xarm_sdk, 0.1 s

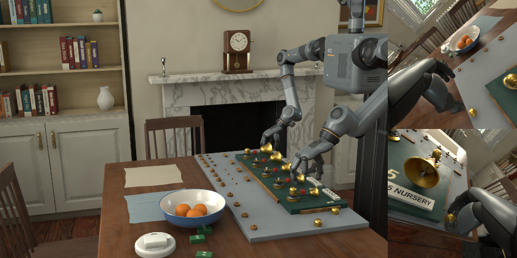R 323 -292 38, 0 0 -100, 98 -22 0, 19, tips 17 28 123, 25 63 124, 6 63 124, -13 41 64. L 474 476 182, 0 0 -100, -100 -4 0, 63, tips 17 -7 124, 27 -86 125, 6 -87 125, -13 -40 67. Base. Camera 1011 1602 654, -14 -96 -24, -99 15 -3
right.set_servo_cartesian([323.1, -291.7, 37.9, 180.0, 0.2, 77.5])
right.set_gripper_position(170)
right.move_thumb(17.0, 27.6, 123.3)
right.move_index(25.0, 63.5, 124.1)
right.move_middle(5.6, 63.1, 124.5)
right.move_ring(-13.2, 40.6, 64.5)
left.set_servo_cartesian([473.6, 475.6, 182.0, -179.9, 0.1, -87.9])
left.set_gripper_position(557)
left.move_thumb(17.0, -7.1, 123.6)
left.move_index(27.1, -86.0, 124.9)
left.move_middle(5.6, -87.0, 125.0)
left.move_ring(-13.1, -40.5, 66.7)
base.move(0.0, 0.0, 0.0)

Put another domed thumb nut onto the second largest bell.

right.set_servo_cartesian([323.2, -291.6, 46.9, 180.0, 0.2, 77.5])
right.set_gripper_position(35)
right.move_thumb(18.0, 40.6, 120.3)
right.move_index(25.0, 57.5, 123.0)
right.move_middle(5.6, 57.8, 122.7)
right.move_ring(-13.2, 40.6, 61.5)
left.set_servo_cartesian([473.4, 475.6, 182.3, -179.9, 0.1, -87.9])
left.move_thumb(17.1, -7.1, 123.6)
left.move_index(27.2, -85.8, 124.9)
left.move_middle(5.6, -87.7, 124.9)
left.move_ring(-13.3, -40.4, 66.1)
